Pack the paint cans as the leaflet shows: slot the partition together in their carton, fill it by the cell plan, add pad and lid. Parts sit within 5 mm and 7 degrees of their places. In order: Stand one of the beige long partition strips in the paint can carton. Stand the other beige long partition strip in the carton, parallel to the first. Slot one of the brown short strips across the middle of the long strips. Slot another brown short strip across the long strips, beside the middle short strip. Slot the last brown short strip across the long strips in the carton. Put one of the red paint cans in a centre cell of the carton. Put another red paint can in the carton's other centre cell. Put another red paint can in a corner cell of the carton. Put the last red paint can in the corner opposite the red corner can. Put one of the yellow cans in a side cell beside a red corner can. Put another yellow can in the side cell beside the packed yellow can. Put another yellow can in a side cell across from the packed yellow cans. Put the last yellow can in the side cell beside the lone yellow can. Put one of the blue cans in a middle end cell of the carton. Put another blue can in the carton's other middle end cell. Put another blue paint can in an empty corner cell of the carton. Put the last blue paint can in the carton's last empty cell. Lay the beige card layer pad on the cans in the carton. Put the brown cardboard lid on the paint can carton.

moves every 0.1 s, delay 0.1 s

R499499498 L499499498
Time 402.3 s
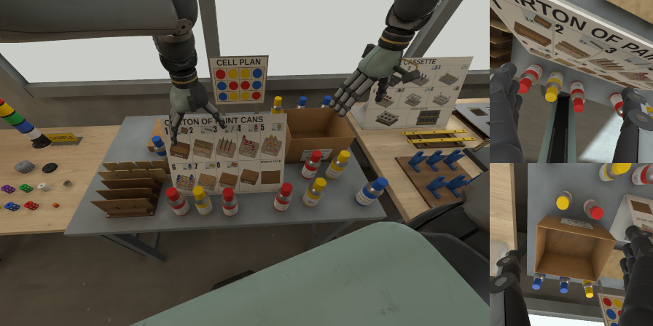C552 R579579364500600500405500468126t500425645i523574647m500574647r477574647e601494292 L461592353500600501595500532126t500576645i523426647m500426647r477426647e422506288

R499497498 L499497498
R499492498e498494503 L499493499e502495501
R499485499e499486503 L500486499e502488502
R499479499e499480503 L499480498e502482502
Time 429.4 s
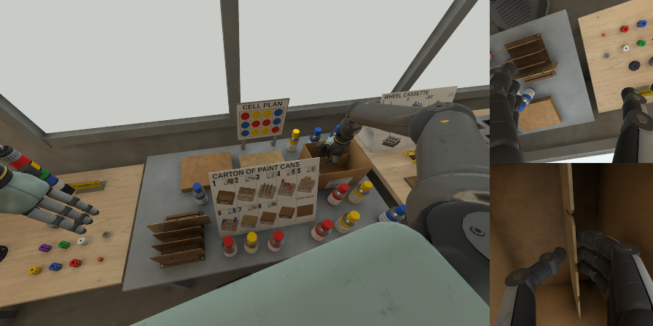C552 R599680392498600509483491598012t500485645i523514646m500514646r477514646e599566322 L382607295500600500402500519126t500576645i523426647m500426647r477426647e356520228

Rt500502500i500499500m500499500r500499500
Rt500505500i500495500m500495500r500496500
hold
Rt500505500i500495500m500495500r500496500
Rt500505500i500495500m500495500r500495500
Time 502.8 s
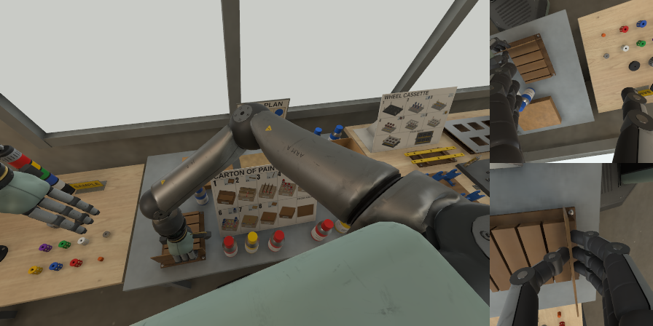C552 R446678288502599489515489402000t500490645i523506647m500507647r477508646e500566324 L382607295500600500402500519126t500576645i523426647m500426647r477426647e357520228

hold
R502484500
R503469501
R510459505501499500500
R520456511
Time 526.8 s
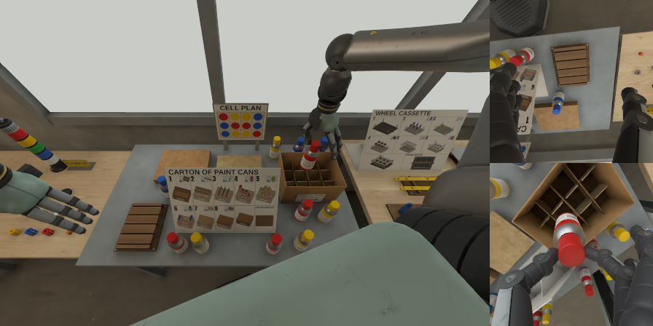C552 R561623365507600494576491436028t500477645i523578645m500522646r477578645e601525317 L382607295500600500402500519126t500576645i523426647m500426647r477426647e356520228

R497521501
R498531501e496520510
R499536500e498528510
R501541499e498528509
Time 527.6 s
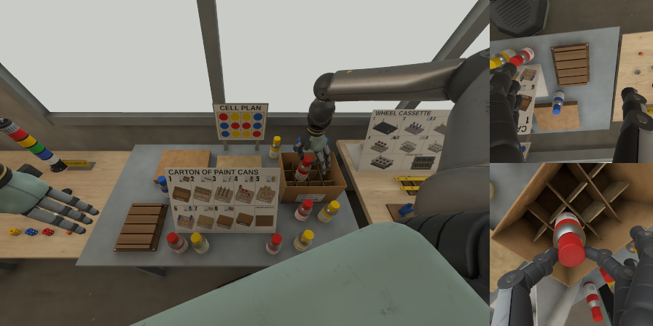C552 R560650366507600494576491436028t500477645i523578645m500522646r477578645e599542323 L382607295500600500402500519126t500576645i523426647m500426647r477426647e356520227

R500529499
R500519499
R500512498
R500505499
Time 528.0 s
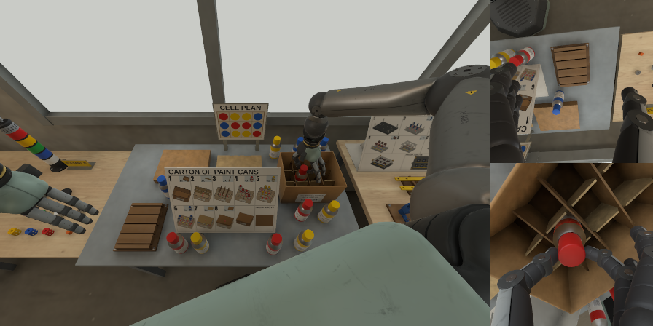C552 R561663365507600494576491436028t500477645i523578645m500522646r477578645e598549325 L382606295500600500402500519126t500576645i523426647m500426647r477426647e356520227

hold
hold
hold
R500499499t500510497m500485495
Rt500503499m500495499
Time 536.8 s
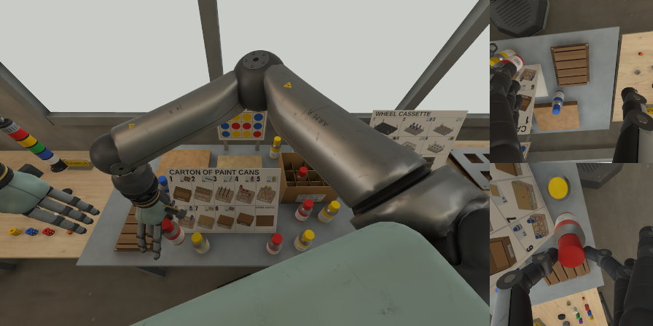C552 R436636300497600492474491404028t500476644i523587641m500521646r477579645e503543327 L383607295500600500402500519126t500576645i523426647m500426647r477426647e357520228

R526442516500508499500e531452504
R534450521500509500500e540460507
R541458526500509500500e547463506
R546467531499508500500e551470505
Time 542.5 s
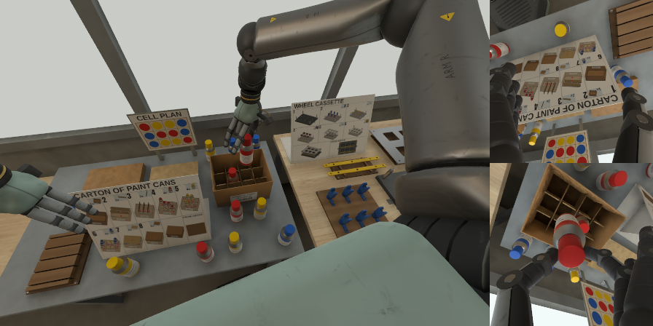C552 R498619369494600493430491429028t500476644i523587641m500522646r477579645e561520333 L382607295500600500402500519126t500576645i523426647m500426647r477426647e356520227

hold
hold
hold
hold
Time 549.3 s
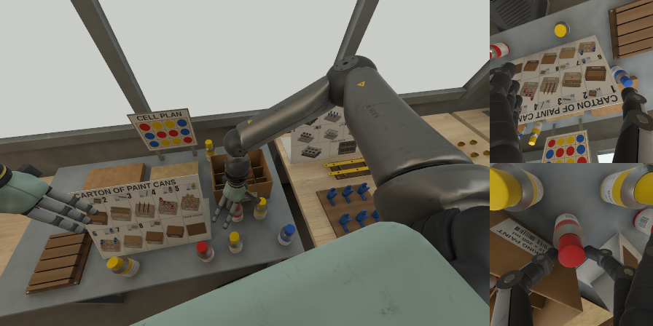C552 R488665327495600493444492418030t500475645i523598634m500523647r477602629e551551340 L382607295500600500402500519126t500576645i523426647m500426647r477426647e357520228

Rt500512496i500497502m500481493r500494505
Ri500496503m500483494r500494505
Rt500513496i500497502m500482494r500494505
Ri500498501r500494505
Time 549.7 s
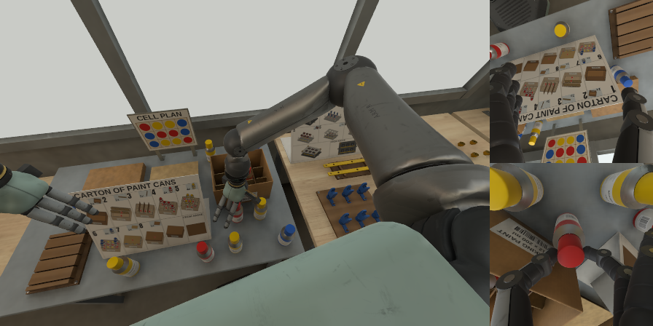C552 R488665327495600493444492418028t500475644i523592638m500521646r477597634e551551340 L382607295500600500402500519126t500576645i523426647m500426647r477426647e357520228

Rr500493505
hold
R501496499500501500500
R501484499500503500500i500504498r500498501
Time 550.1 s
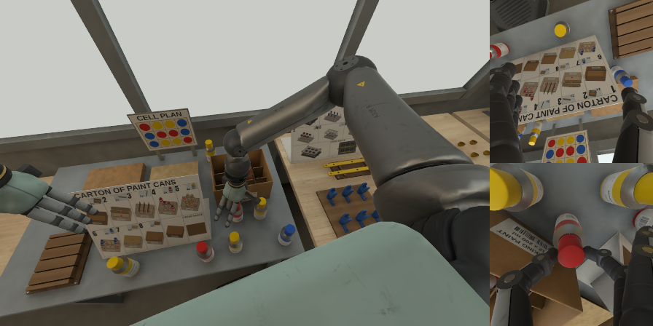C552 R487666327495600493444492418028t500476644i523585642m500521646r477590639e551551340 L382607295500600500402500519126t500576645i523426647m500426647r477426647e357520228

R501468500500507501500r500497501
R501450501499515501500
R499439502499523500500r500496502e515467496
R496435504499529500500i500500499r500494503e511464494
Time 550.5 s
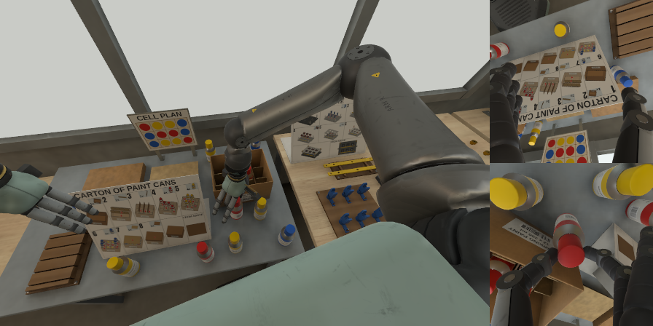C552 R487653327494600493434491425028t500476644i523588641m500521646r477586641e556544339 L382607295500600500402500519126t500576645i523426647m500426647r477426647e357520227

R492436507499533501500i500499500r500493503e510467493
R486442513499535501500i500498501
R479452520499535501500i500494503r500496502
R472473530499534500500
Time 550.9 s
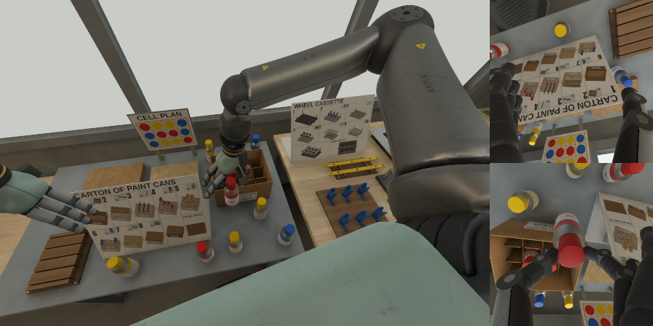C552 R483626331490599496408489463028t500476644i523587641m500521646r477579644e560530337 L382607295500600500402500519126t500576645i523426647m500426647r477426647e356520228

R467491539500533501500
R471502549500533501500i500496502e470507503
R480505557500534501500i500496502e474508502
R489506561501532501500e477511502
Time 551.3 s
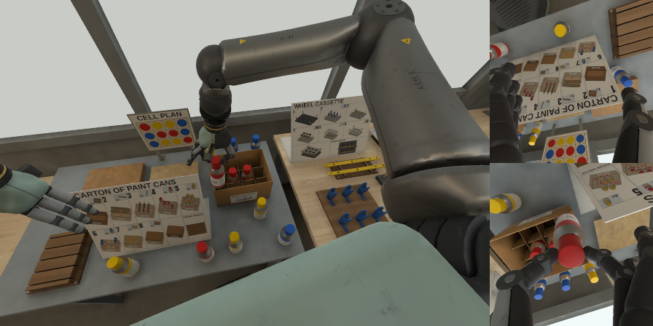C552 R471620348488599501401488513028t500476644i523582643m500521646r477578645e550529338 L382607295500600500402500519126t500576645i523426647m500426647r477426647e357520228

R495506559501528501500e478512501
R500504548501520501500e481509500
R502503535502513501500e486507500
R502501519502506501500e492504500
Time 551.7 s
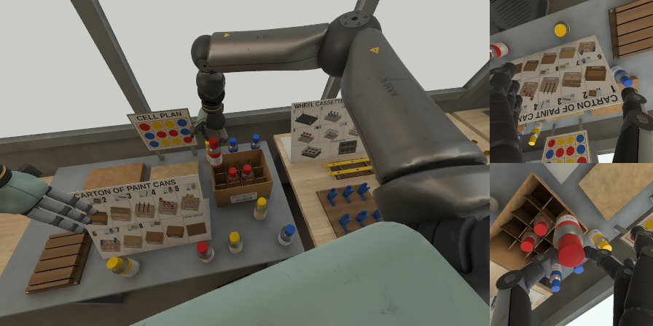C552 R467622372489599505415488551028t500476644i523579645m500521646r477578645e541533338 L382606295500600500402500519126t500576645i523426647m500426647r477426647e357520227

R502500505501502500500
hold
hold
hold
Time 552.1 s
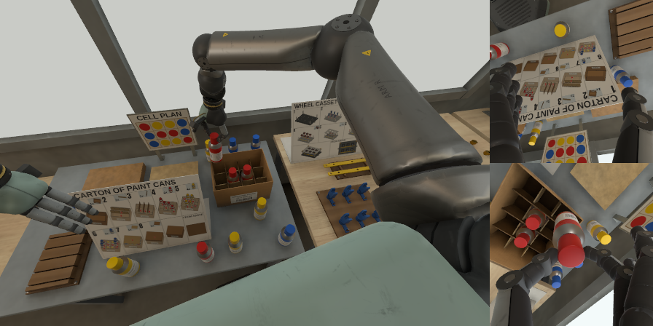C552 R468623377489599507418487556028t500476644i523579645m500521646r477578645e539534338 L382607295500600500402500519126t500576645i523426647m500426647r477426647e357520227

hold
hold
R502498499
hold
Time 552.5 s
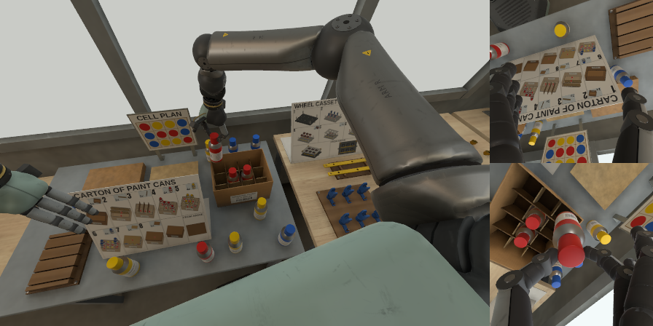C552 R468623377489599507418487556028t500476644i523579645m500521646r477578645e539534338 L382607295500600500402500519126t500576645i523426647m500426647r477426647e357520227

R502498499
hold
hold
R503509501
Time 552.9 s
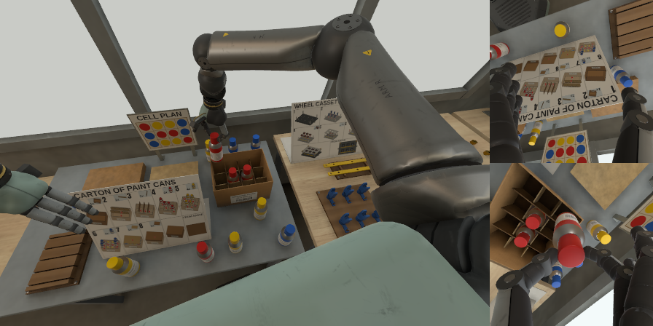C552 R468623377489599507418487556028t500476644i523579645m500521646r477578645e539534338 L382607295500600500402500519126t500576645i523426647m500426647r477426647e357520227

R504521503
R503532502
R502537500
R501539499
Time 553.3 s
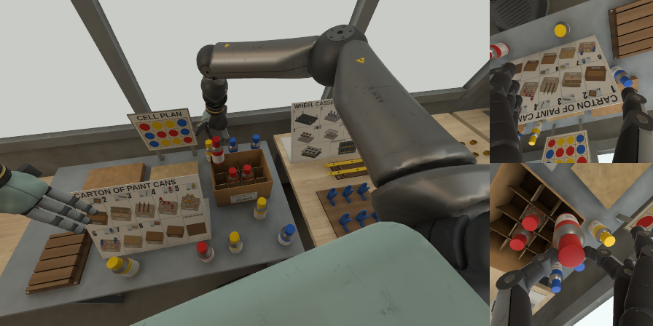C552 R468632378489599507418487556028t500476644i523579645m500521646r477578645e539539339 L382607295500600500402500519126t500576645i523426647m500426647r477426647e357520227

R501540498501500501500e494523501
R500540497502500500500e491523501
R500539497e488523499
R500536497502500500500
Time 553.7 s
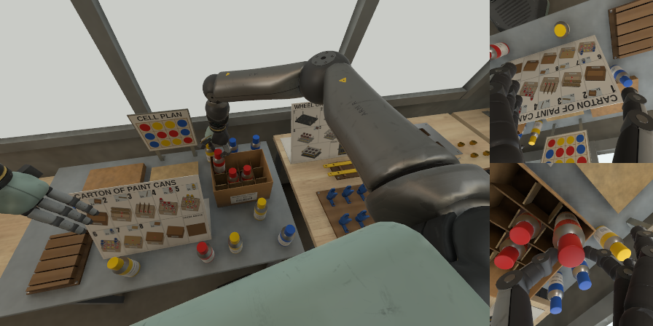C552 R468650378489599508418487556028t500476644i523579645m500521646r477578645e536549339 L382607295500600500402500519126t500576645i523426647m500426647r477426647e357520227

R501528499
R502520499
R502512499500500500500
hold
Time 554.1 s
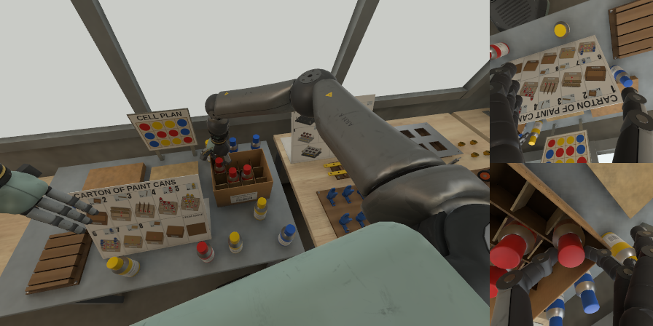C552 R468663378490599510418486556028t500476644i523578645m500521646r477578645e534557338 L382607295500600500402500519126t500576645i523426647m500426647r477426647e357520227

R501500499
hold
hold
Rt500509497m500486496
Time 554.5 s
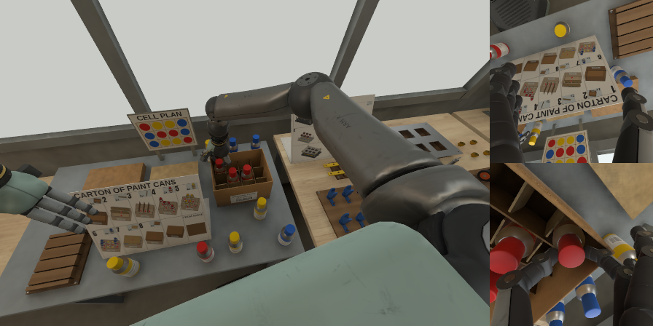C552 R468664378490599510418486556028t500476644i523578645m500521646r477578645e533558338 L382607295500600500402500519126t500576645i523426647m500426647r477426647e357520227

Rt500503499m500495499
Rt500499500m500501500
R502500499
Rt500499500
Rt500498500m500500499
Rt500497500m500501500
Rt500497500
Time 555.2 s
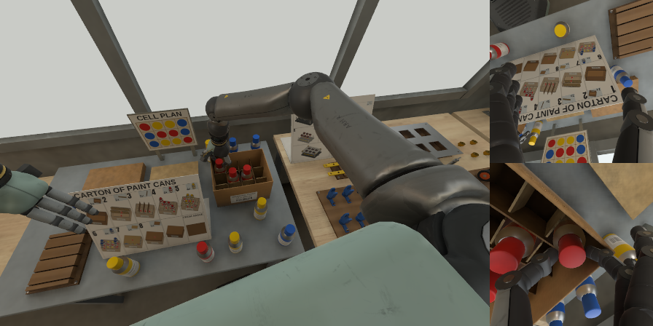C552 R468664378490599510418486556032t500475644i523578645m500524647r477578645e533558338 L382607295500600500402500519126t500576645i523426647m500426647r477426647e357520228

Rt500499500
Rm500501500
Rt500501500
hold
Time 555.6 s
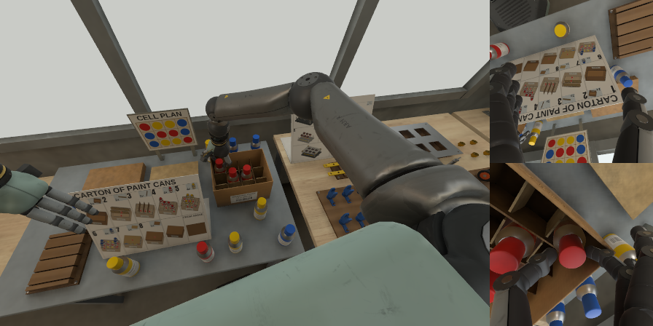C552 R468664378490599510418486556035t500472644i523578645m500524647r477578645e533558338 L382607295500600500402500519126t500576645i523426647m500426647r477426647e357520228

Rm500501500
R501497500t500499500m500503500
R501484500t500495500i500509495m500508500r500509495
R501468499500497500500i500514492m500509500r500515491
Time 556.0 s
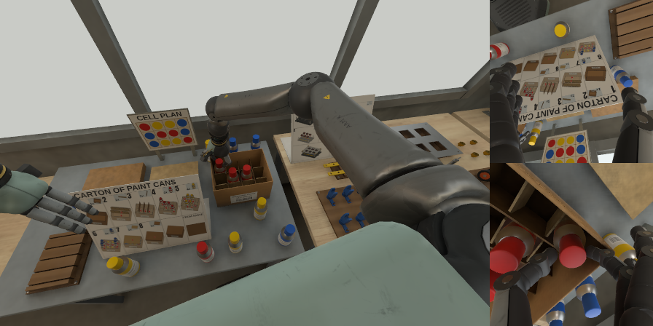C552 R468663378490599510418486556036t500473644i523579645m500526646r477578645e533558338 L382607295500600500402500519126t500576645i523426647m500426647r477426647e357520227

R501451495500484500500i500517490m500505500r500517490e508468502
R501442489499469500500i500513491m500501500r500516489e510458501
R501445480499461499500i500511492r500512492e508457498
R499452470500457499500i500508494r500508494e506462496
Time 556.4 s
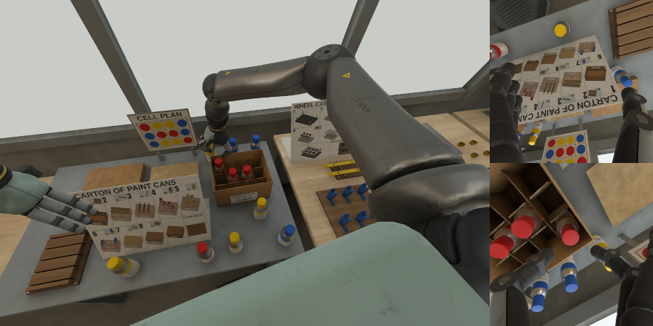C552 R468643375487599506405486528046t500468644i523596635m500532647r477596634e538546339 L382607295500600500402500519126t500576645i523426647m500426647r477426647e357520227

R498465462500456499500m500499500e503469495
R497475458499456499500i500502498e499476495
R497485455499455499500e495481495
R497492455499456499500i500502498e491482494
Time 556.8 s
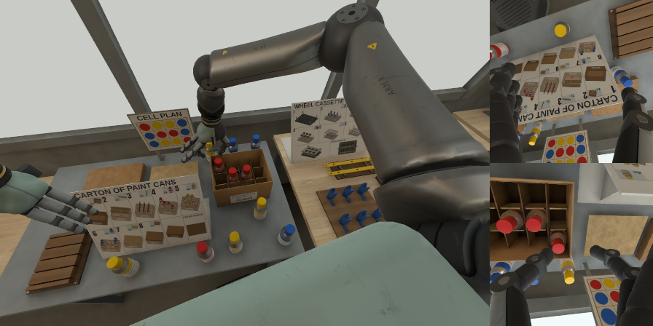C552 R466629359488599498408488464046t500468644i523601631m500531647r477602629e541531337 L382607295500600500402500519126t500576645i523426647m500426647r477426647e357520228

R497498455500456499500i500503497
R496501455500456500500
R497504454500455500500
R497505456500456500500
